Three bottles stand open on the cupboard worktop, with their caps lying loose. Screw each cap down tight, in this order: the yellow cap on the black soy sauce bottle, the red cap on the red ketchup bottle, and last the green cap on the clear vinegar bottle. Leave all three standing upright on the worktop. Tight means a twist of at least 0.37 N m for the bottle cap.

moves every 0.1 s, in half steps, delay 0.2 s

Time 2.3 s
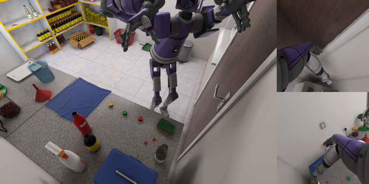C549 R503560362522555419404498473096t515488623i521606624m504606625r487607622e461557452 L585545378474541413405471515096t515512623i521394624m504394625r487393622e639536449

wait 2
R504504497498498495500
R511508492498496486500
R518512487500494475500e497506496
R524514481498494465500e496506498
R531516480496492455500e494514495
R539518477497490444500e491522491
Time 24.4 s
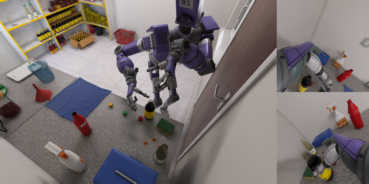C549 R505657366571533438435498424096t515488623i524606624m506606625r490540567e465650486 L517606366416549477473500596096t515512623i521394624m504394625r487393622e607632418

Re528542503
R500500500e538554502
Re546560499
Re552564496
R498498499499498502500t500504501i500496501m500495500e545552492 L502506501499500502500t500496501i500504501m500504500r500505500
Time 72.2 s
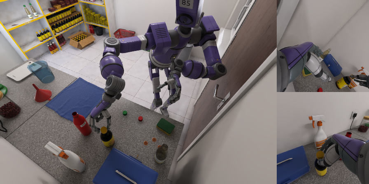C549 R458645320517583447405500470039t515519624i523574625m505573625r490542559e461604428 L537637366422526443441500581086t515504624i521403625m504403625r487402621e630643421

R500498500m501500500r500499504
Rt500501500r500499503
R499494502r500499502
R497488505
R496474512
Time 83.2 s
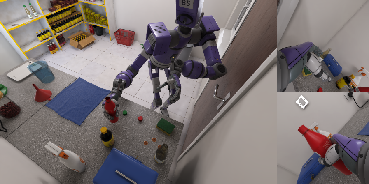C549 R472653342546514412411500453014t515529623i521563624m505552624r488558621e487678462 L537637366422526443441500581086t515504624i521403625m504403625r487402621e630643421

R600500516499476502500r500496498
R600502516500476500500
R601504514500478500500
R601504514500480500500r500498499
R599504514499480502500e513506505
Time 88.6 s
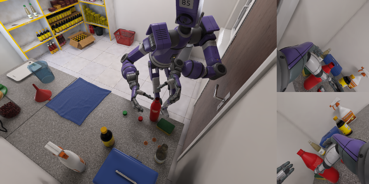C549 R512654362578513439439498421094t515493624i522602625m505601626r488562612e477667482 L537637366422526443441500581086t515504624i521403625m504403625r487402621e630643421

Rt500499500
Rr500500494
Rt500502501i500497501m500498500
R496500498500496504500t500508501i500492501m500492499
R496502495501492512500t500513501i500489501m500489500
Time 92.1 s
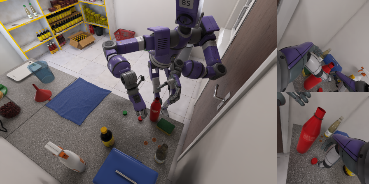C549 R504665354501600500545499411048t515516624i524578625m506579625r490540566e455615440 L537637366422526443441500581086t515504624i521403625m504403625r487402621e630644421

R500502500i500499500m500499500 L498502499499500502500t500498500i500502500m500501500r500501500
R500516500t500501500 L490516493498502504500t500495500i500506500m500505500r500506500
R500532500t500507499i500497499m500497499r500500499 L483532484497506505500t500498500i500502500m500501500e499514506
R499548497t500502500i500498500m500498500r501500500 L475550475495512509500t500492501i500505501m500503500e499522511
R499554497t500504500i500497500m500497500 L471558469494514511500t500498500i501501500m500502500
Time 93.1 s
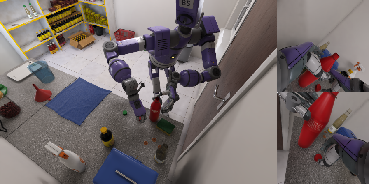C549 R503678354500600500546500411034t515524624i523573625m506573625r490540565e456615438 L527653358414515451451500587075t515498624i521408625m504408625r487408621e625655427

R500524500 L466538482e454524519
R500514500 L472522485
L476512485
L484506492
hold
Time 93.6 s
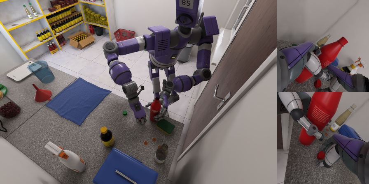C549 R503684354500600500546500411041t515519624i524574625m506575625r490540566e456616437 L518663353413514452452500588075t515498624i521408625m504408625r487408621e613660430

hold
hold
Rt500505500i500495500m500494500 Lt500494500i500507500m500505500r500505500
Rt500511500i500490500m500489500
Rt500506500i500498500m500497499 Lt500494500i500507500m500505500r500505500
Rt500499500i500499500m500499500 Lt500495500i500506500m500505500r500505500
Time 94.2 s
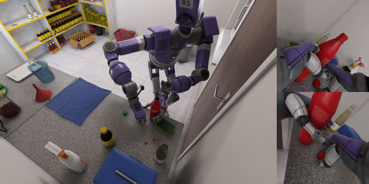C549 R503684354500600500546500411036t515521624i524572625m506571626r490540566e456616437 L517664353413514452452500588069t515495624i521412625m504410625r488410621e612660430

Rt500502500i500496500m500497500 Lt500495500i500506500m500505500r500505500
Ri500495500m500496500 Lt500495500i500506500m500505500r500505500
Ri500496500m500496500 Lt500496500i500505500m500505500r500505500
Rm500499499 Lt500496500i500505500m500505500r500505500
Rt501510497i499494498m500496498r500500498 Lt500496500i500505500m500505500r500505500
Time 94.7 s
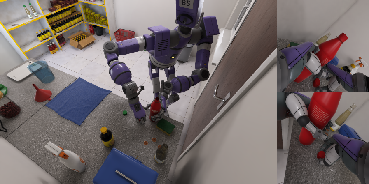C549 R503684354500600500546500411024t515526624i524566626m506565625r490540566e456616437 L517664353413514452452500588053t515488624i521421625m504418625r488418621e612660430

Rt502517495i498491497m500493497r500500497 Lt500496500i500504500m500505500r500505500
Rt502519494i498490497m500492497 Lt500496500i500504500m500505500r500505500
Rt501514496i499491498m500493498r500500497 Lt500496500i500498500m500505500r500505500
Rr500500497 Lt500496500m500505500r500505500
Lt500496500m500505500r500505500
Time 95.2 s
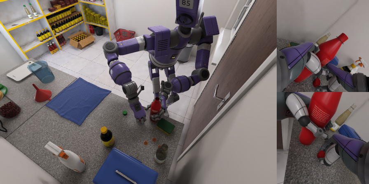C549 R503684354500600500546500411021t515529624i524565625m506563624r490540563e456616437 L517664353413514452452500588040t515482624i521427625m504426625r488426621e612660430

Rr500500497 Lt500496500m500505500r500505500
Lt500496500m500505500r500505500
Lt500496500m500505500r500505500
Rt502513497m500494498r500501498 Lt500499500m500505500r500505500
Lt500502500m500505500r500505500
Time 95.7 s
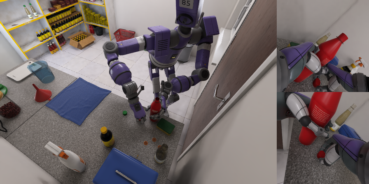C549 R503684354500600500546500411021t515528624i524565626m506563625r490540559e456616437 L517664353413514452452500588033t515476624i521424625m504434625r488433621e612660430

Ri498492498r500501498 Lm499505500r500505500
Rt502513497i498493498m499495498r500501499 Lm499505500r500499500
Rt501512497m499496498r500501499 Lm500505500
Rt501511497i499494498r500502499 Lm500505500
Rt501510497m500497499 Lm500505500
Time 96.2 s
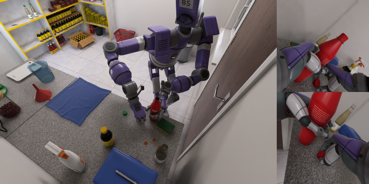C549 R503684354500600500546500411021t515528624i524565626m506563625r490542556e456616437 L517664353413514452452500588031t515478624i521424625m504441625r488437622e612660430

Lt500499500m500501500
Rt501512497i499493498m500496499 Lt501490499i499504500m500501499r500501500
Rt501514497i499492498m500494498 Lt501481496i499509499m501503498r500502499
Lt502476493i499512498m501506497r500503499
Rt502515496i499491498 Lt501481494
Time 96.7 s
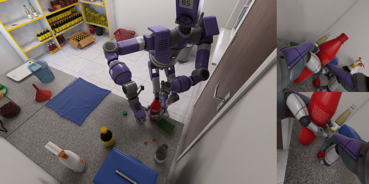C549 R503684354500600500546500411021t515528624i524565625m506563625r490544556e456616437 L517664353413514452452500588025t515475624i521426625m504445625r488436622e612660430

Rt501514496 Li500508498m500509496
Rt501512497i499492498m500495498 Lt500487497i500507499r500502499
Rt501511497i499493498 Lr500503499
Rt501509498m500496499
R500490500500498500500t501508498i499494498m500497499 Lt500485496i500504500m501505499r500501500
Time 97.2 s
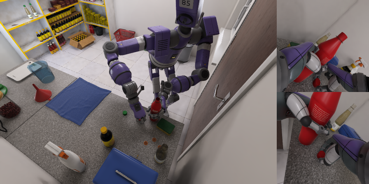C549 R503684354500600500546500411021t515528624i524565626m506563625r490544556e456616437 L517664353413514452452500588012t516468622i520433623m504448623r488439620e612660430

R498470499500494500500t501508498
R496448498500488500500t501508498i499495499
R495432497500482500500
R495428497500474500500t501510498i499494499
R495428497500466500500
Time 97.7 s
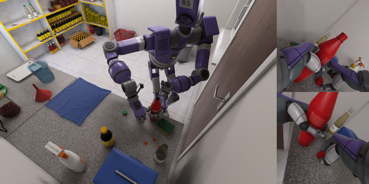C549 R503676354500600500551500414022t515527624i524565626m506563625r490544556e456616439 L517664353413514452452500588014t516469622i521433624m505448624r487440620e612660430

R496430498500460500500
R497432496500460500500t501508498i499495498
R497434496502460501500
R497434496502460501500t501506498m500498499
R499436497500460500500t501508498r500499501
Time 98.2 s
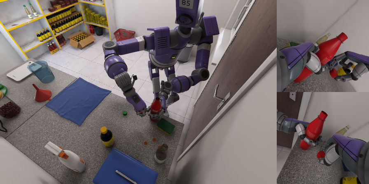C549 R502658353500600499575499434022t515528624i524565626m506563625r490544556e457613435 L517664353413514452452500588014t516469622i521433624m505448624r487440620e612660430

R501438498500460500500t502511498i499494499m500496499 Lt499485496m500506497
R505442498502460501500t502515496i498492498m500495498
R510444498502460501500t502517495i498491497m500493497
R513450500500460500500t502515496i498491497m500494498r500501499
R517452502500460500500t501512497i499492498m500495498
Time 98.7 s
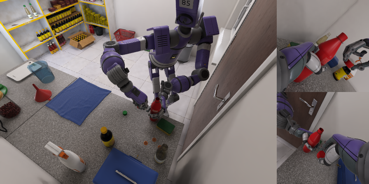C549 R502642352500600500594500465021t515528624i524565626m506563625r490543556e461607426 L517664353413514452452500588013t515469622i521433624m505448623r487439620e612660430

R522456505500462500500
R529458506502462501500t501511497
R530460507502460501500m500496498
R533464506500460500500t501510498i499493498m500496499
R535468507499462502500 Lm500504499r501502500
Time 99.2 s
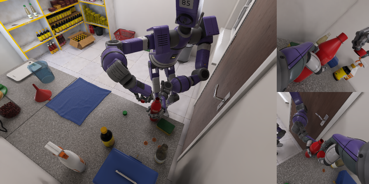C549 R508630353500600500600500500021t515528624i524565626m506563625r490544556e468600417 L517664353413514452452500588013t515469622i521433624m505448623r487439620e612660430

R534470509498460504500
R534478509498462504500t501510498m500497499e531484471
R534484509497462505500t501509498i499495499e530490473
R535494511495462509500t501508498m500498499
R535498511494462511500t501507498i499496499r500499501
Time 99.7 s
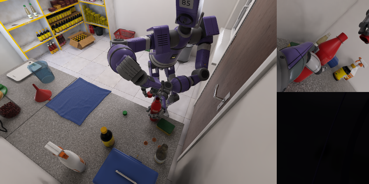C549 R517623355499600498594502535021t515527624i524565625m506563625r490544555e476595409 L517664353413514452452500588014t515469622i521433624m504448624r488440621e612660430

R532504512494464512500t501506499
R532508512492464511500r500499502
R530512511492466511500t501508498i499495498
R529514513492468511500 Li501505499m500505498r500503499
R522516509494474508500i499495499r500500499
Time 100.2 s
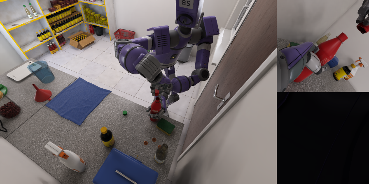C549 R525623358490599490576514564022t515527625i524565626m506563625r490542557e482592405 L517664353413514452452500588014t515469622i521433624m504448624r488440621e612660430

R513520505497484505500t501510498i499494499m500496499
R505520503499492502500t501514496i499492498m500495498
Rr500501499
Rt501512497
Rt501510497i498493498
